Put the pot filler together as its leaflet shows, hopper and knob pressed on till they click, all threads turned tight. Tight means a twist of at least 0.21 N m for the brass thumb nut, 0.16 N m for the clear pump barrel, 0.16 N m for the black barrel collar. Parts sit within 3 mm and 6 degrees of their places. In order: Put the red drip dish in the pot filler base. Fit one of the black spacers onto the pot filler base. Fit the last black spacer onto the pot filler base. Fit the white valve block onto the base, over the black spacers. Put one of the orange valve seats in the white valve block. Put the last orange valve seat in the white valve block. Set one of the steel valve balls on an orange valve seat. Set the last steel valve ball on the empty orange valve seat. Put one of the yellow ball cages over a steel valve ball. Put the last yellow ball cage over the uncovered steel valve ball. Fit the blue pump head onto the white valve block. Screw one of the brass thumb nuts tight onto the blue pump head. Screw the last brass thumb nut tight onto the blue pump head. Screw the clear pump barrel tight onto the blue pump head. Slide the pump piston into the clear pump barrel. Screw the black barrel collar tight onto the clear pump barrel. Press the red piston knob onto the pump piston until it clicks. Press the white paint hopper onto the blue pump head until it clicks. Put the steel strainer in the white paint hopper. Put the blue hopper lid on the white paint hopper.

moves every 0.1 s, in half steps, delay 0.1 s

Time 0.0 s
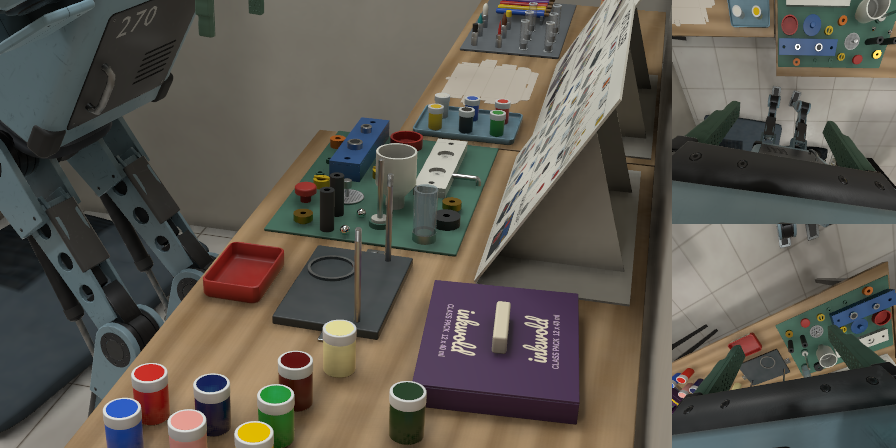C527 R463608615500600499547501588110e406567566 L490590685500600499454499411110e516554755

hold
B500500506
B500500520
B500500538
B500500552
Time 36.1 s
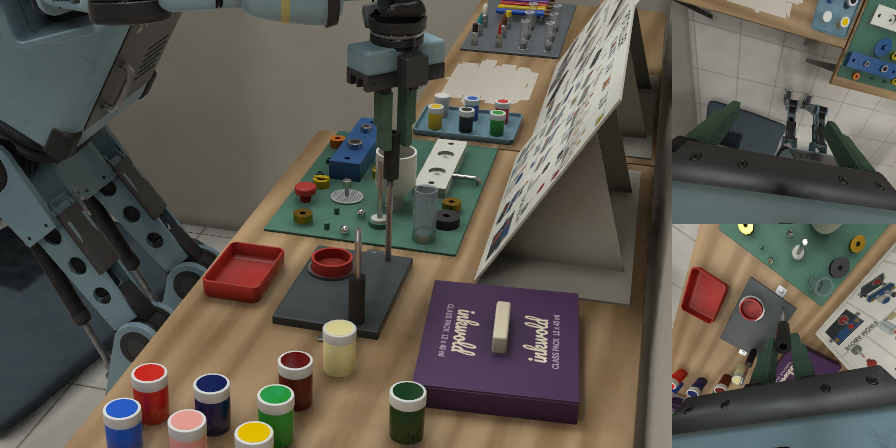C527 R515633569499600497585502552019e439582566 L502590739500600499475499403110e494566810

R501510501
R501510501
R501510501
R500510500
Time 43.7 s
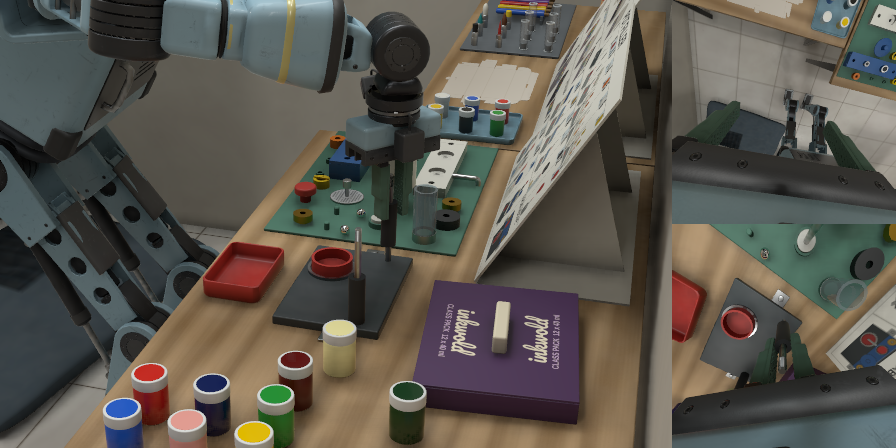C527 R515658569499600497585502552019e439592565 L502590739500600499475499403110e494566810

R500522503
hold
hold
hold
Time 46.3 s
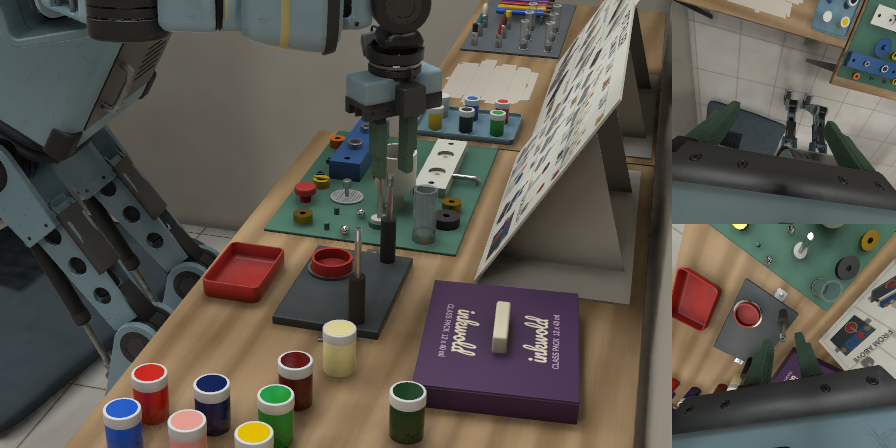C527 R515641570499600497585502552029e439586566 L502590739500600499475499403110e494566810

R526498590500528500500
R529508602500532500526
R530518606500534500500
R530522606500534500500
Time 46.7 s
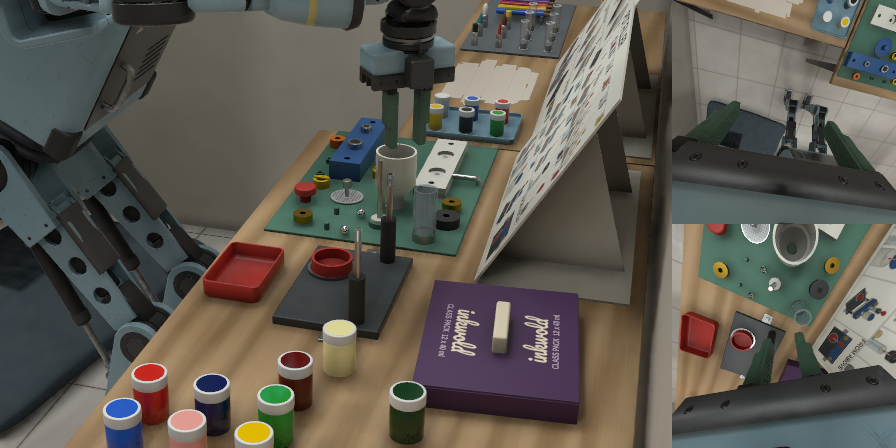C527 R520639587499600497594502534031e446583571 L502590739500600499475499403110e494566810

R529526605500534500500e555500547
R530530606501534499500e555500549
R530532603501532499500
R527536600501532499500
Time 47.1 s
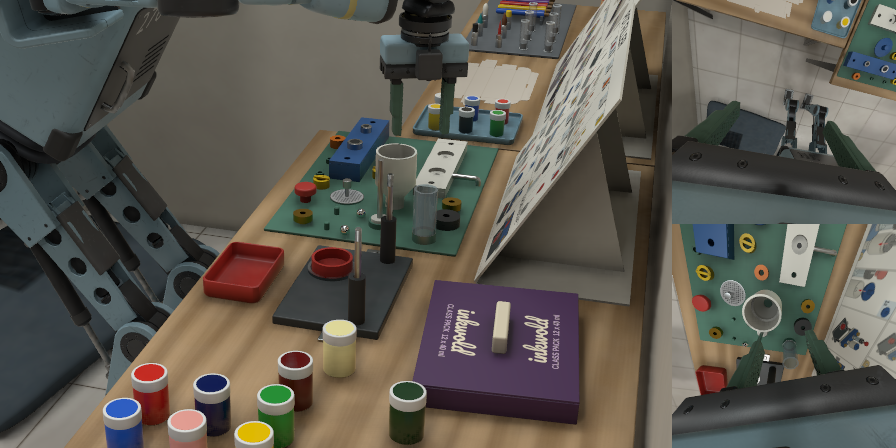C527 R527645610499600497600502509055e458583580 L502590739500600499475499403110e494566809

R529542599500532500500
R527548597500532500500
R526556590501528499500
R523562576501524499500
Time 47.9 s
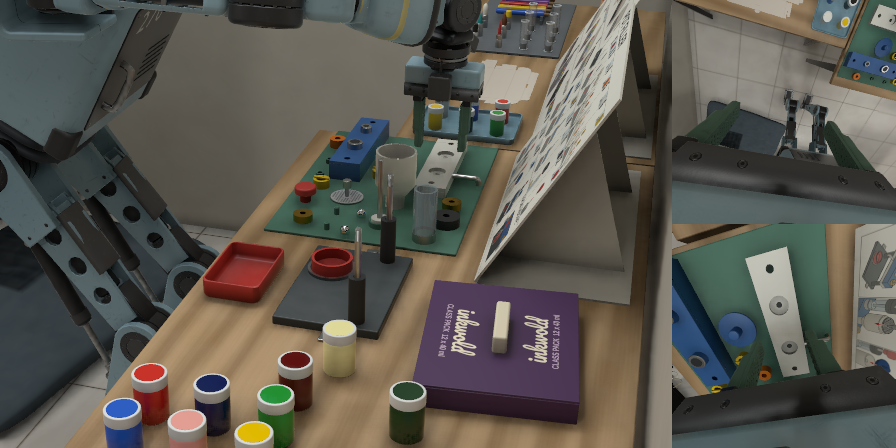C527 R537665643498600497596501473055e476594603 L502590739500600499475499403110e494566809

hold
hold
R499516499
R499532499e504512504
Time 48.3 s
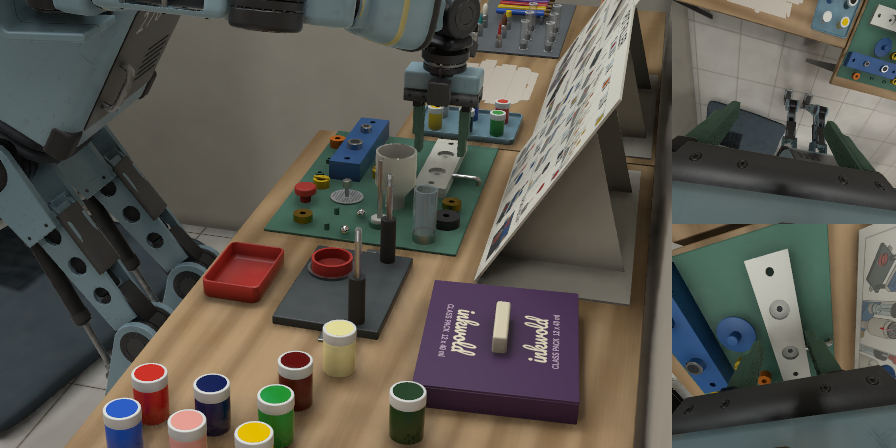C527 R537666644499600497596500473055e476595603 L502590739500600499475499403110e494566810

R499540499499502501500e503512508
R500534500e501512507
R500522500500500500500e500510503
Re500508500
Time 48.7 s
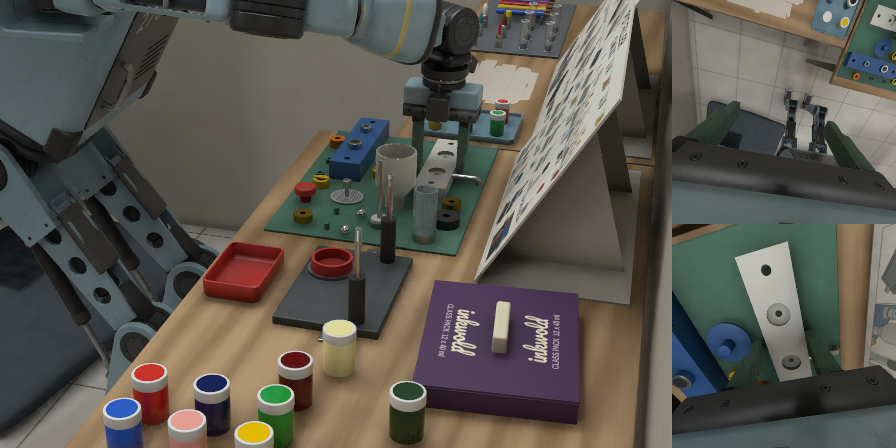C527 R537673643498600497596501472055e476597604 L502590739500600499475499403110e494566810

hold
hold
R500500500500500500485
hold
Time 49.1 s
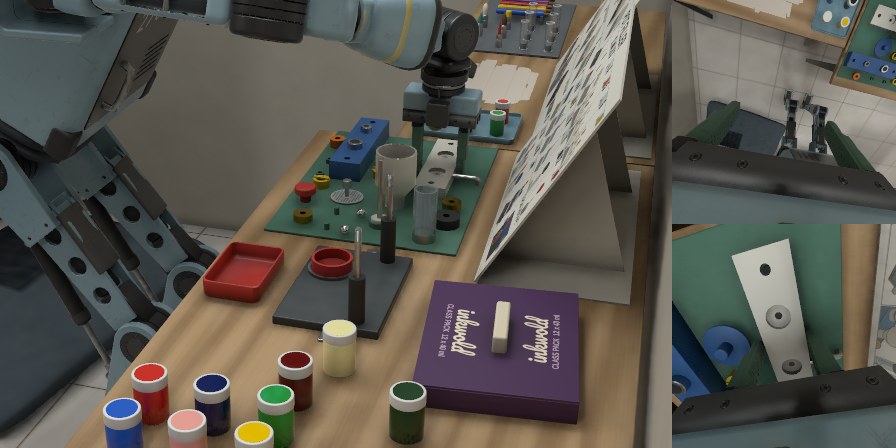C527 R537675643498600497596501472055e476598604 L502590739500600499475499403110e494566810

hold
hold
R500496500
R500482500
R500462500500500500490
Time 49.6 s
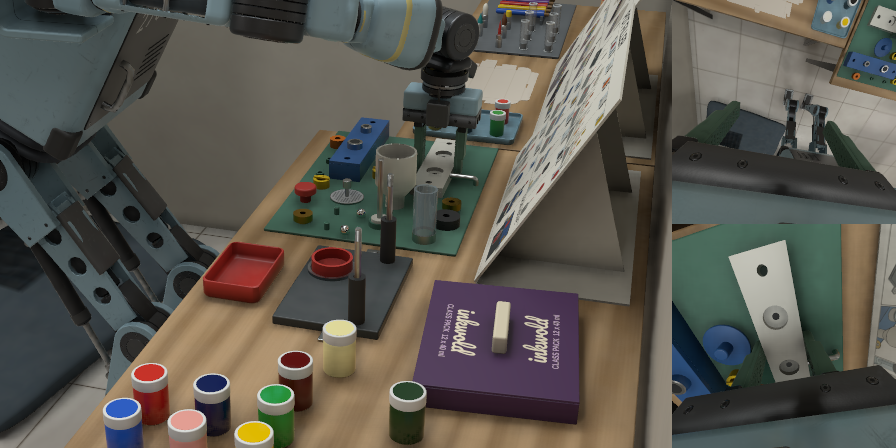C527 R537674643498600497596501472048e476598604 L502590739500600499475499403110e494566810

R500434500
R500410497500502500500
R499402487501510499500
R494408475500524500500
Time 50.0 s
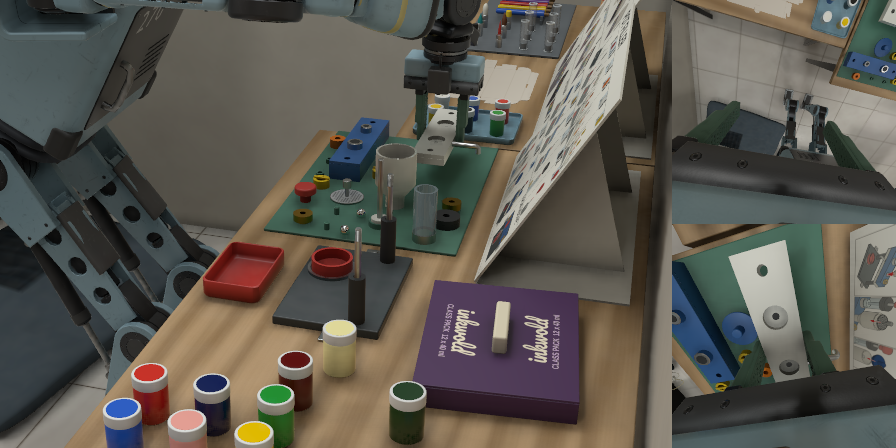C527 R537659643499600497596500471048e475592603 L502590739500600499475499403110e494566810

R489422455500544500500
R481438436500560500500
R479454425500570500500e460468449 Le499500501
R477462421500576500500e460470452
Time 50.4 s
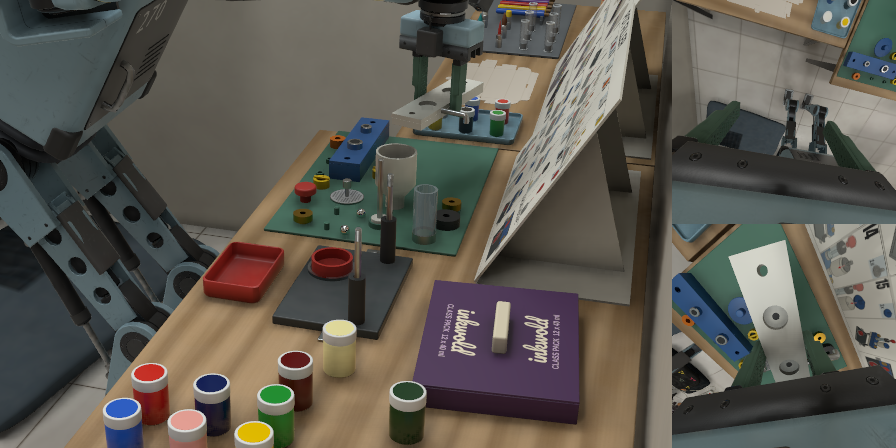C527 R534644632499600498579500439048e470583595 L502590739500600499475499403110e494566810

R477470418500578500500e456478451
R477474418500578500500e455484452
R477482418500578500500e455488455
R477482418499578499500
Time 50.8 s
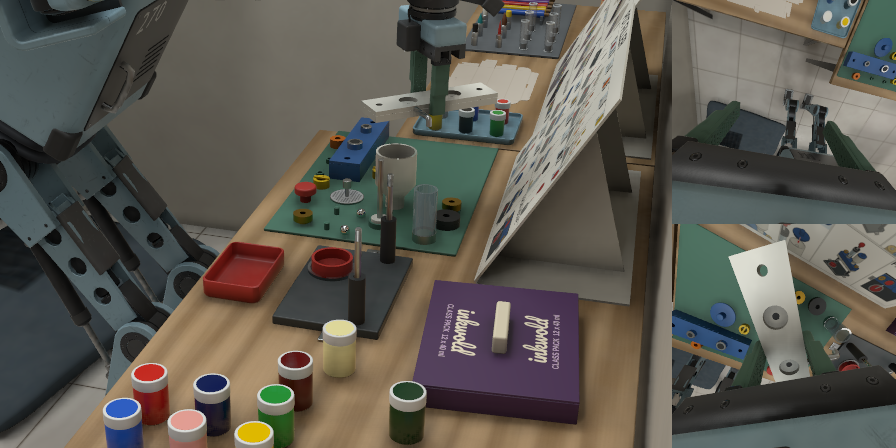C527 R529638615498600499533500406048e461578585 L502590739500600499475499403110e494566810

R476486417499580499500
R477490418500580500500
R479492417500580500500
R477492415500580500500
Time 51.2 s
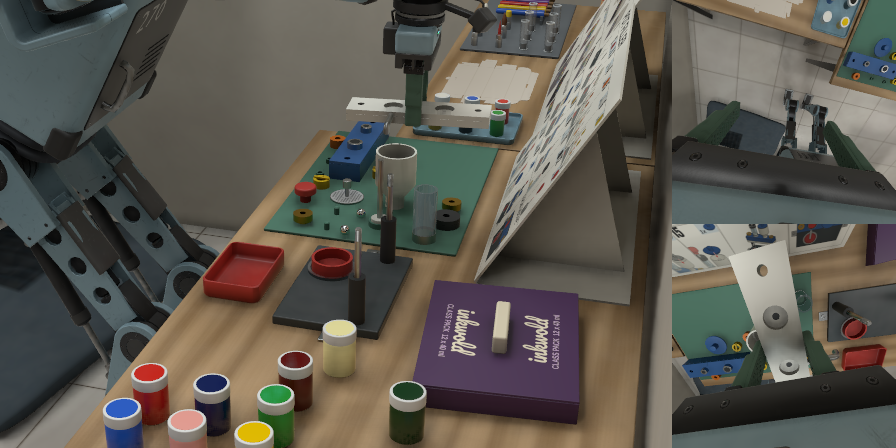C527 R523635597499600499474499403048e451577576 L502590739500600499475499403110e493566810

R476494417500580500500e462498473
R476496417500580500500e463496477
R477498415499580501500e467496482
R477502415499580501500
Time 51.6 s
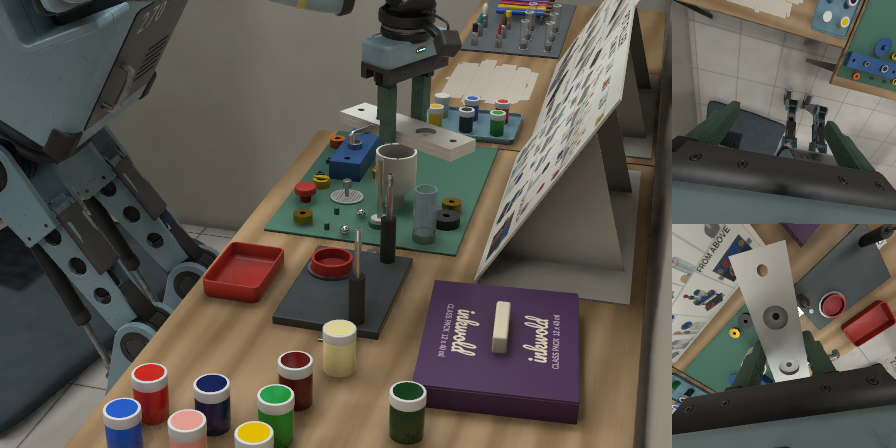C527 R518634579499600500424499435048e443576570 L502590739500600499475499403110e493566810

R477504415500580500500
R476508417500578500500
R476512419500576500500
R479518425499572501500
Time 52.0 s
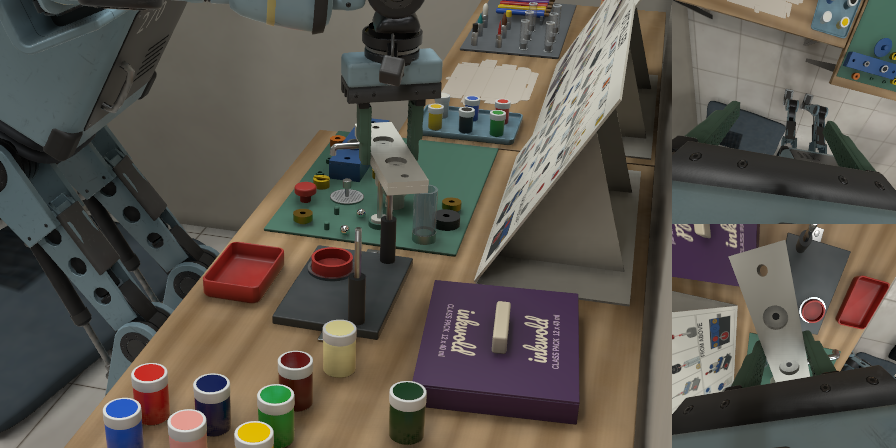C527 R512636561499600501401499488048e437578567 L502590739500600499475499403110e494566810

R484522442499554501500
R490522465500534500500
R496514484500518500500
R499504496
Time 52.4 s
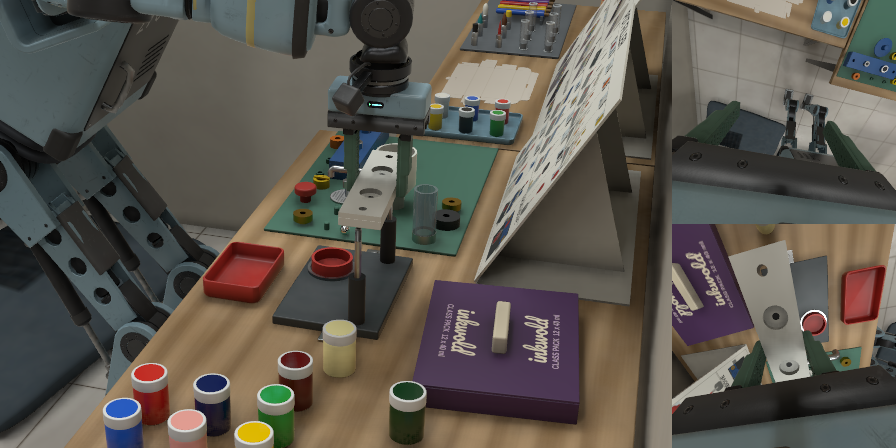C527 R509640550499600501403498524048e434581565 L502590739500600499475499403110e493566810

hold
hold
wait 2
R501500504
R503502508501502499500
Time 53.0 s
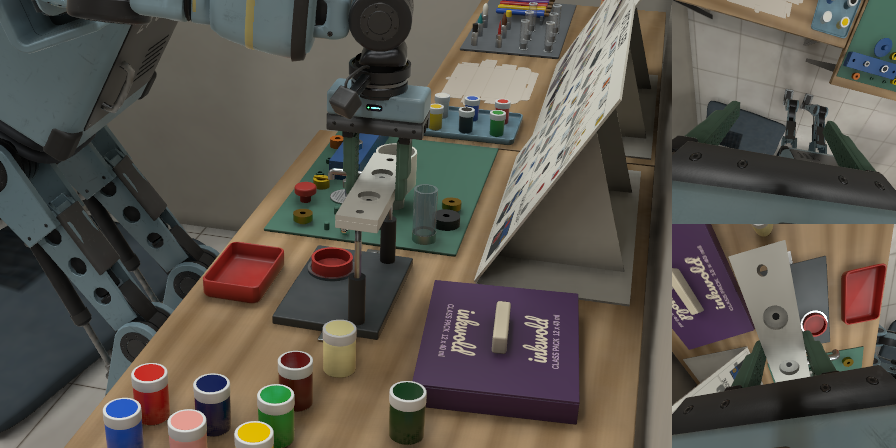C527 R509641550499600501403498525048e434581565 L502590739500600499475499403110e494566810

R501504510
R500504508
R501504507
R501506504
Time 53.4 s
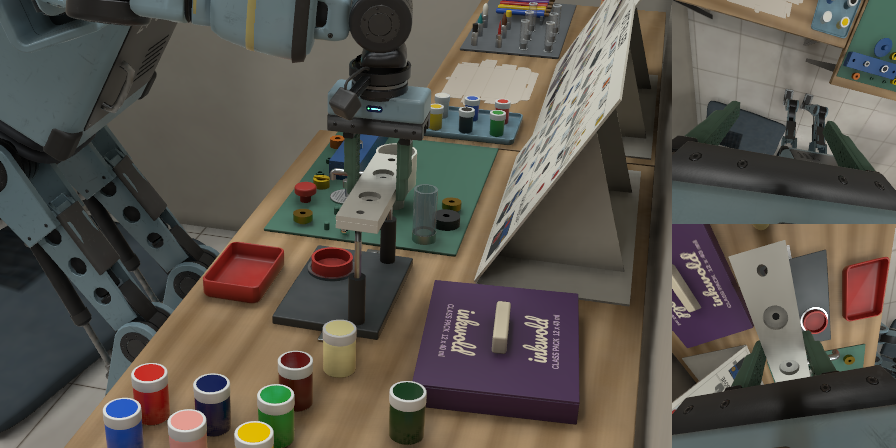C527 R509642552499600501404499526048e434581564 L502590739500600499475499403110e494566810

R500508503
R500510500
R500512500
R500498500
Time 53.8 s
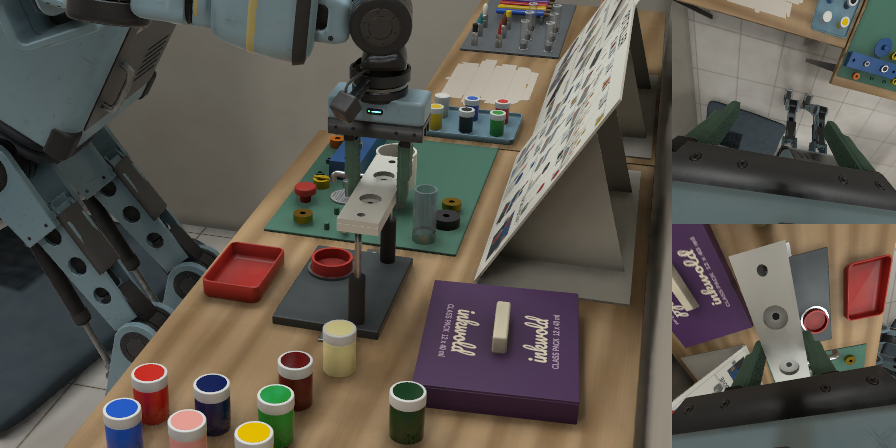C527 R510642552500600502403499526048e434582564 L502590739500600499475499403110e494566810

hold
hold
hold
hold
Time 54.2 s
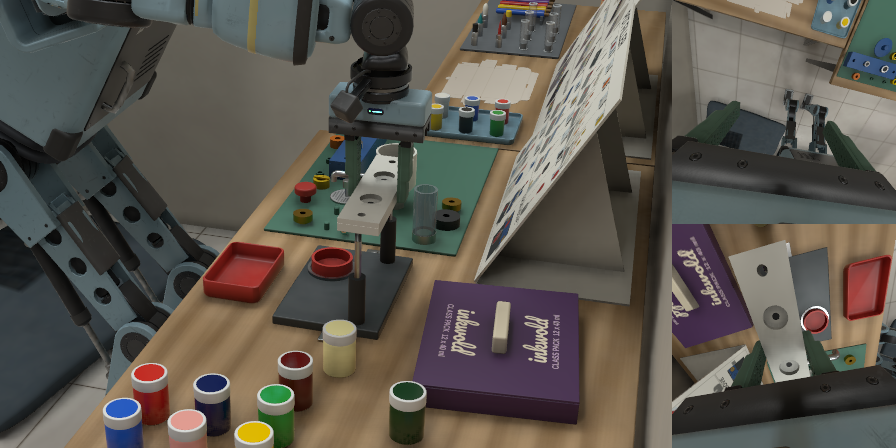C527 R510642552499600501403499526048e434582564 L502590739500600499475499403110e494566810

R500500500
hold
R500502500
hold
R501504499
hold
R501504499499502499500
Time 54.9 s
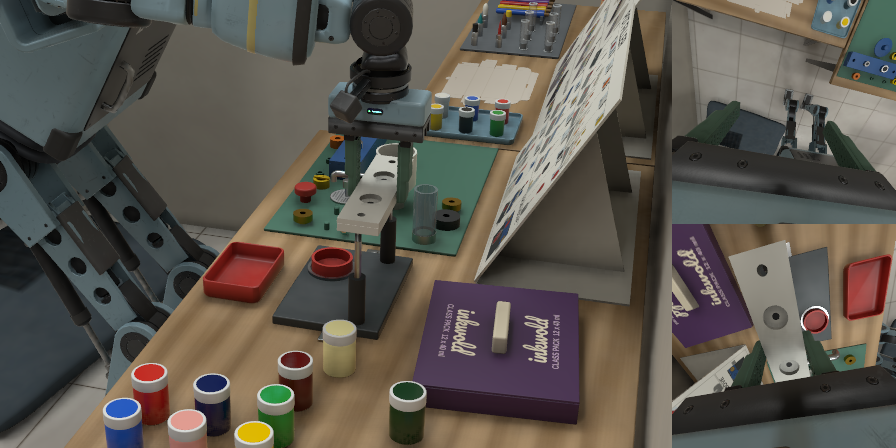C527 R510642552499600502403499526048e434582564 L502590739500600499475499403110e494566810

R501504501
hold
R500504503499498501500
R499504501
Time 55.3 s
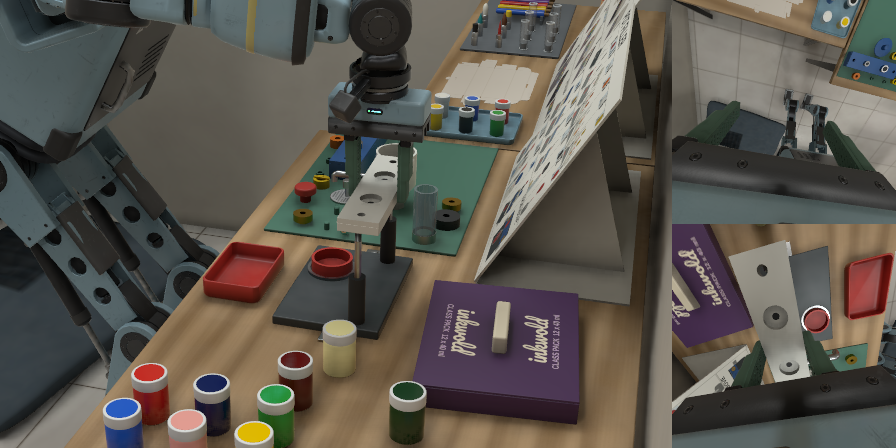C527 R510642553500600501404500527048e434582564 L502590739500600499475499403110e494566810

R497504500
R496504499499502501500
R497504497
hold
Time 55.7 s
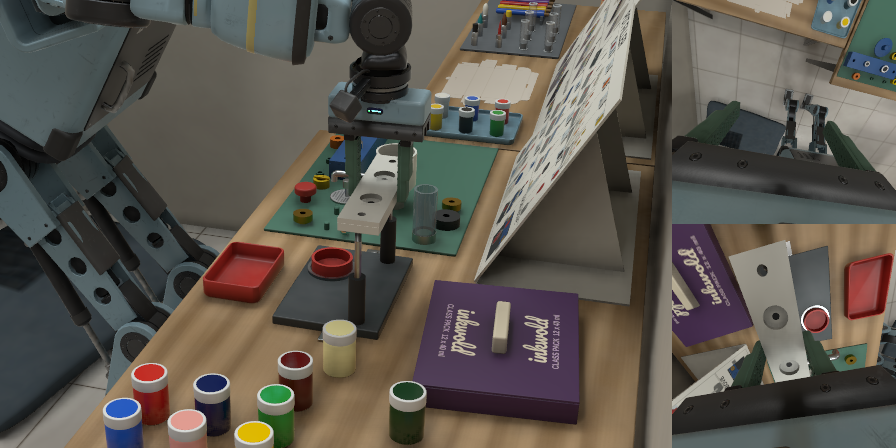C527 R510642553500600501404500527048e434582564 L502590739500600499475499403110e494566810

R500504497499498501500
hold
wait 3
R499504496
R501504496
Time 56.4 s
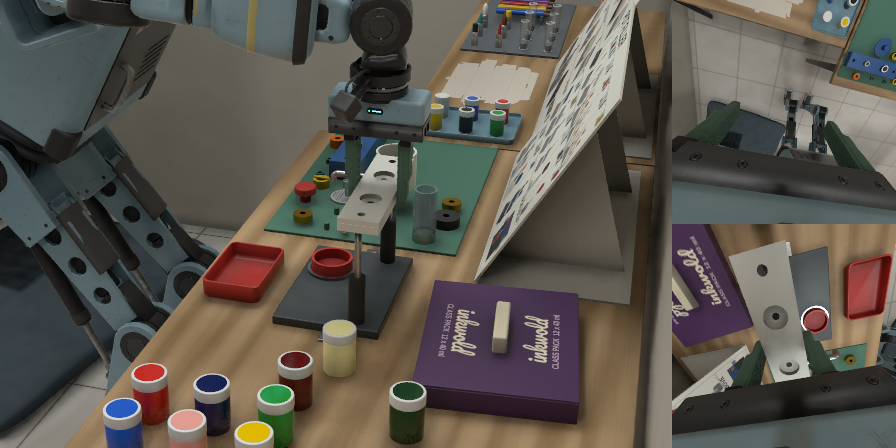C527 R510642553500600501403499526048e434582564 L502590739500600499475499403110e494566810

hold
R503504500
R501504501500504500500
R500504503500502500500
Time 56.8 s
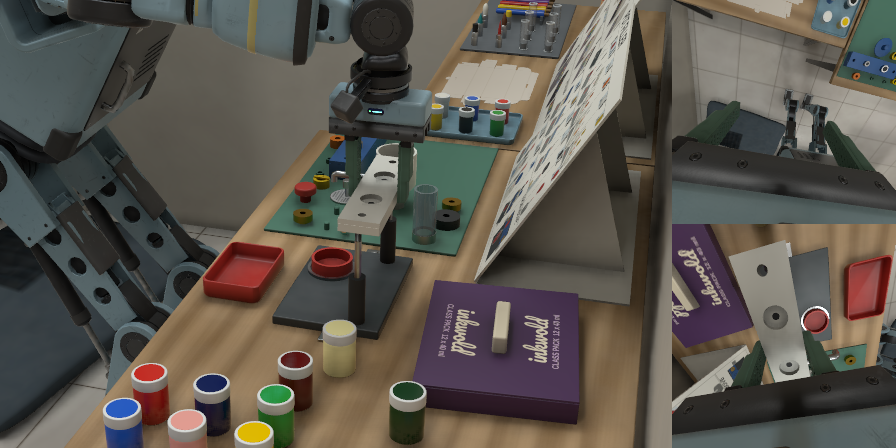C527 R510642552499600501403499526048e435582565 L502590739500600499475499403110e494566810

R499504504
R497504503500498500500
R496504501
R496504499499500501500
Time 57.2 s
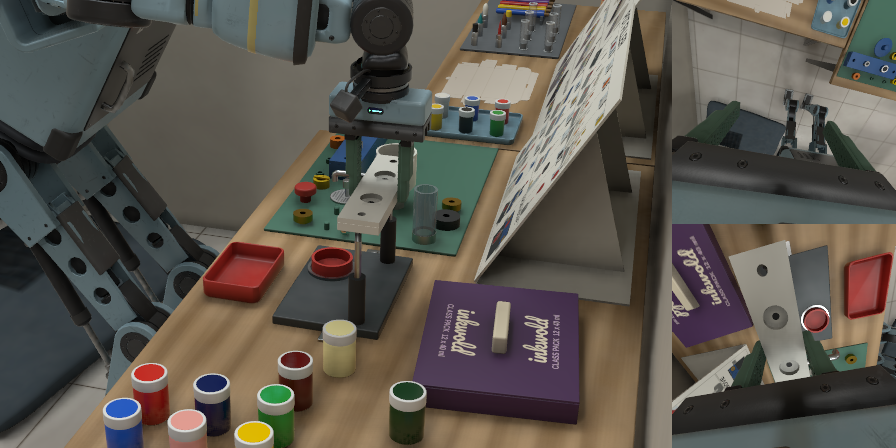C527 R510642553500600501404500527048e434582564 L502590739500600499475499403110e494566810

R496504496499502501500
R497504494
R500504494499498501500
R501504496
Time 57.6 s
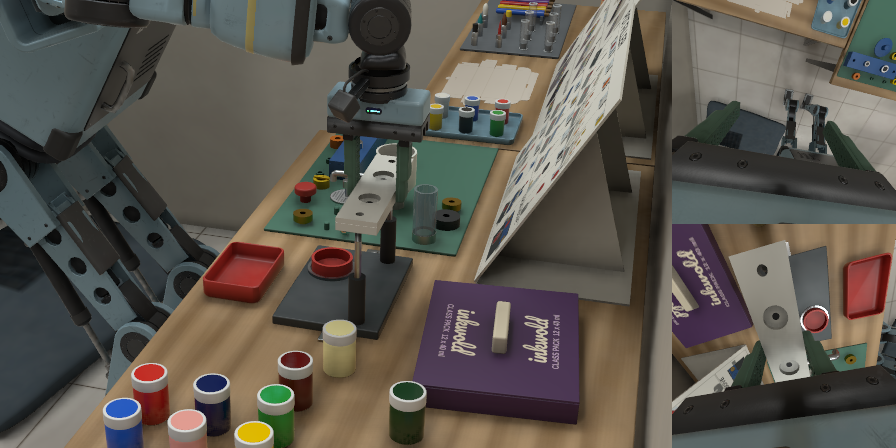C527 R509642553500600501404499527048e434582564 L502590739500600499475499403110e493566810

R503504497
R501504499
R500504500
hold
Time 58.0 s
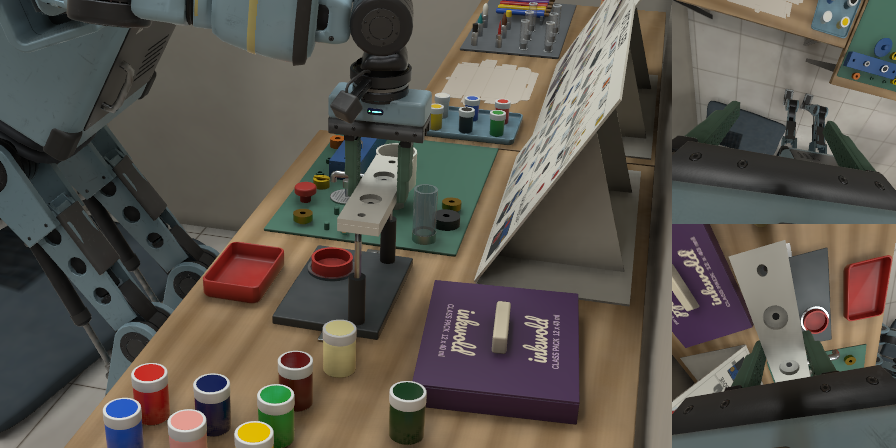C527 R510642552499600501403499526048e434582564 L502590739500600499475499403110e494566810

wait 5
R500504500500502500500
hold
hold
R501504501500500500500
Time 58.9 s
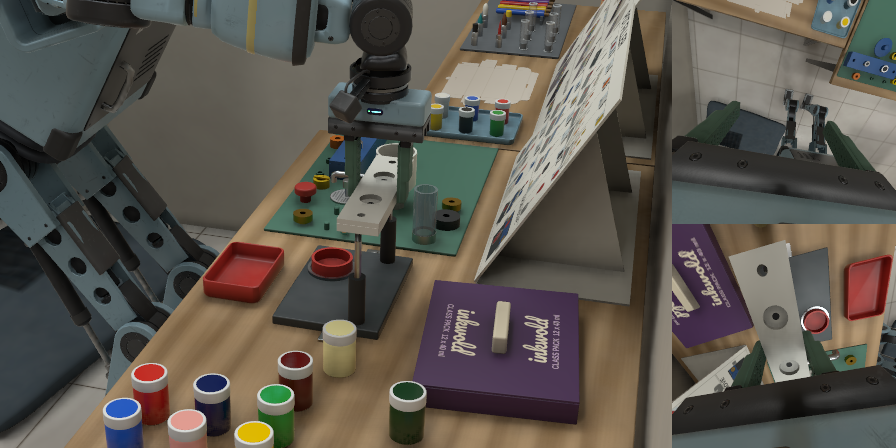C527 R510642552500600501404499526048e434582564 L502590739500600499475499403110e494566810

R500504503
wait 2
R499504501499502501500
R499504501499500501500
R497504500500498500500
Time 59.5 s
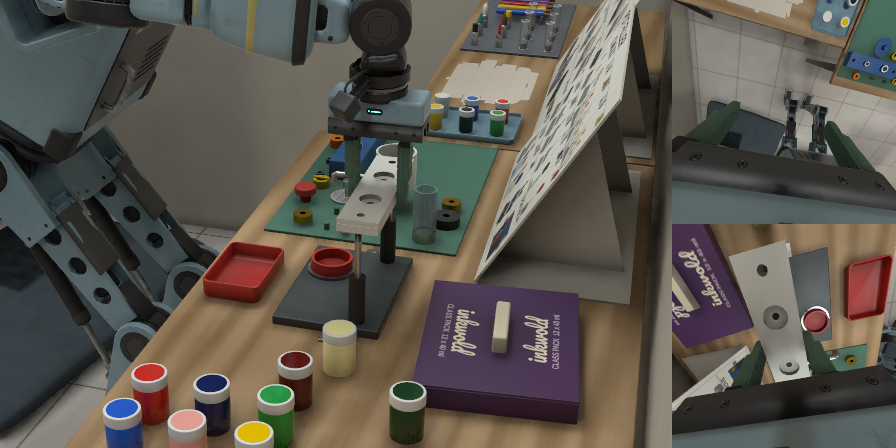C527 R509642552500600501404499527048e434582564 L502590739500600499475499403110e494566810

R499504499
R503504497
R506500497500502500500
R507498501
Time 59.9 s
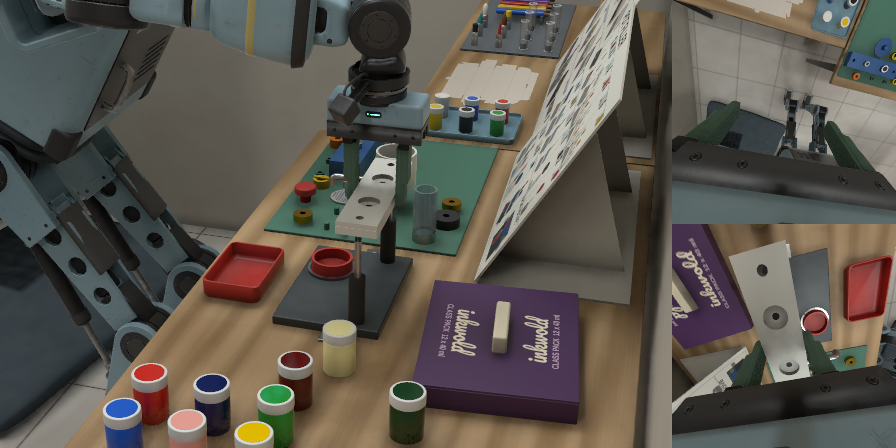C527 R509643552499600501404499527048e434582564 L502590739500600499475499403110e494566810

hold
R506498506499498499500
R504498507
R501496507
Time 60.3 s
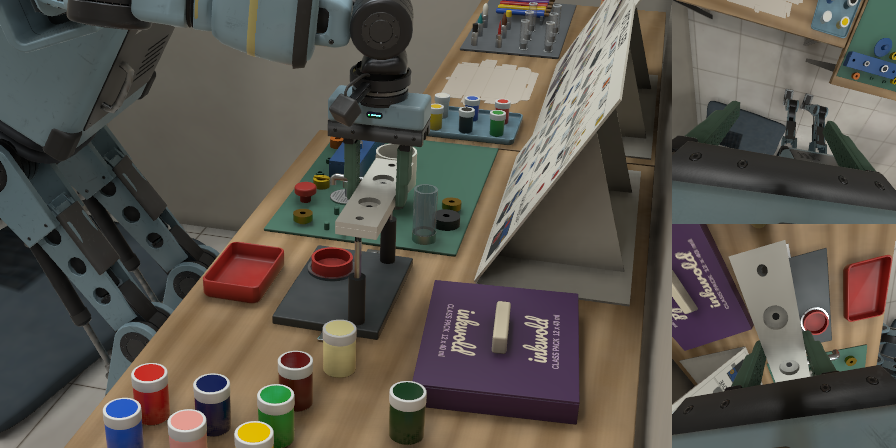C527 R509643552499600501404499527048e435582564 L502590739500600499475499403110e493566810

R499496507501500499500
R497498506
R497498503
R500498500500496500500
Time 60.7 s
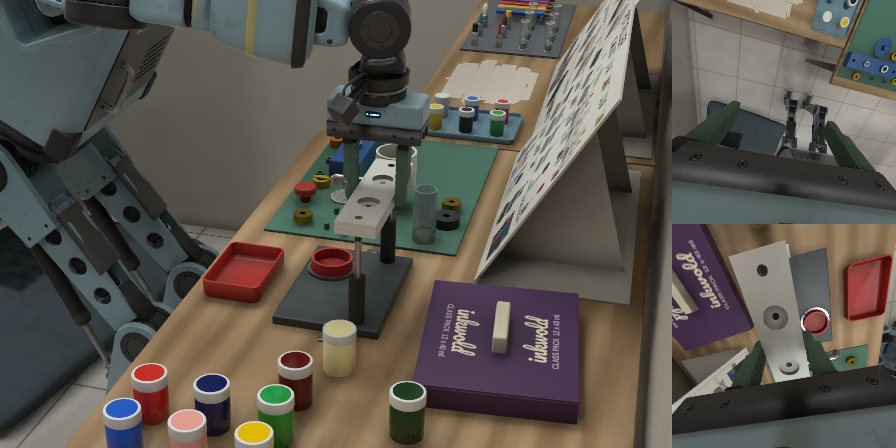C527 R509643552499600501404499528048e434582564 L502590739500600499475499403110e494566810

R503498497
R504498496500500500500
R504498499500502500500
R506498503
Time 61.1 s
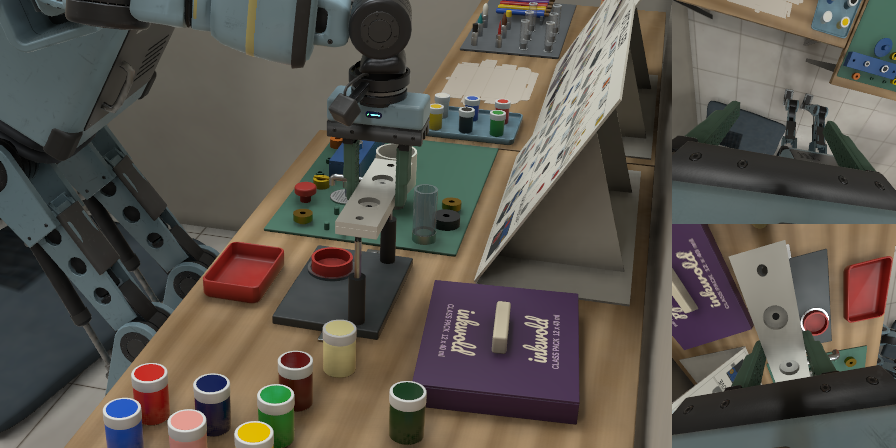C527 R509643552499600501404499527048e434582564 L502590739500600499475499403110e493566810

R504498504
R503498503
R501498501
hold
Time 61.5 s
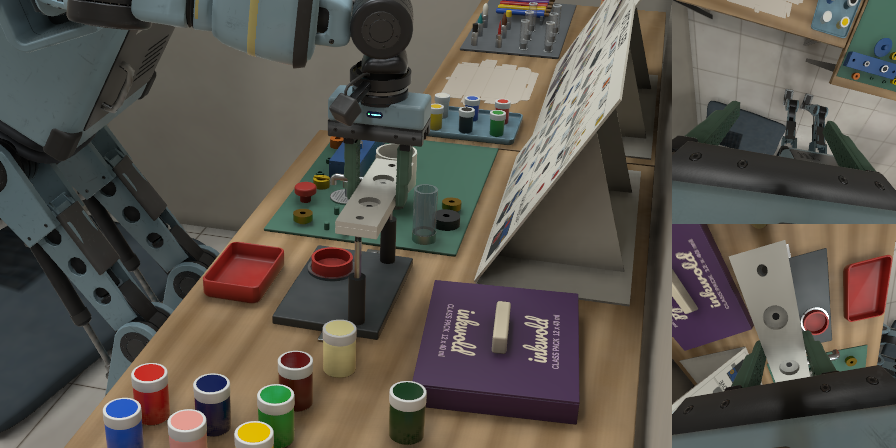C527 R509643552499600501404499527048e434582564 L502590739500600499475499403110e493566810

hold
R501500501
R501504501
R501508501
R501510501
R501508501
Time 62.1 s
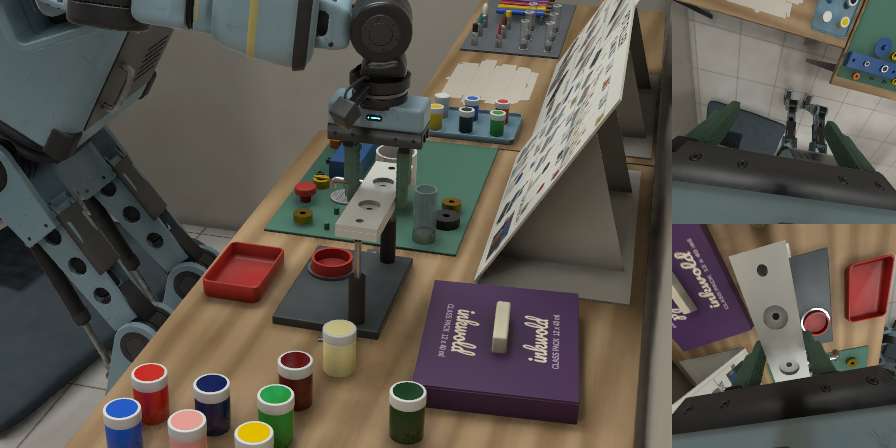C527 R509645552499600501404499527048e434583564 L502590739500600499475499403110e494566810

R501508501
R501508501
R501510501
hold
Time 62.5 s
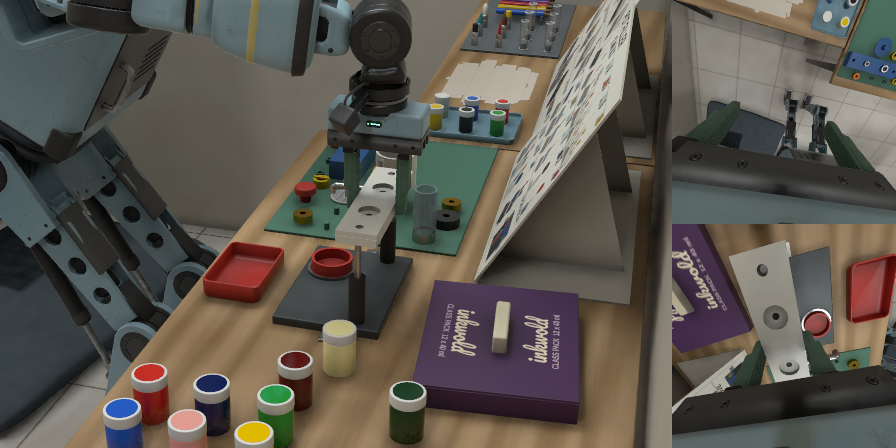C527 R509646552499600501404499527048e434583564 L502590739500600499475499403110e494566810

R501498501
hold
hold
hold
hold
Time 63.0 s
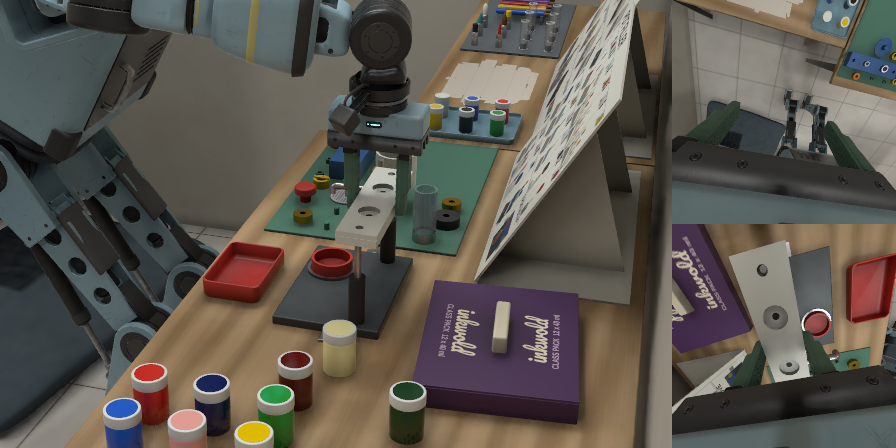C527 R509646552499600501404499527048e434584564 L502590739500600499475499403110e494566810

hold
R503502503
hold
R503504503500498500500
hold
R500504503
R500504503500500500500
hold
R501504501500498500500
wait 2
R501504501500500500500
